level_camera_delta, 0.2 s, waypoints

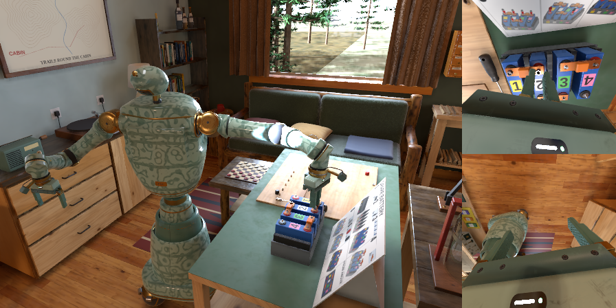R -814 754 1164, 1 100 9, -98 0 17, 110. L 298 645 969, 0 100 -1, -70 -1 -71, 16. Base. Camera 802, -1 41 91, 100 2 0

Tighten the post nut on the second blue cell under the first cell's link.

R500501500501500500500 L501500500500399499500 B500500500
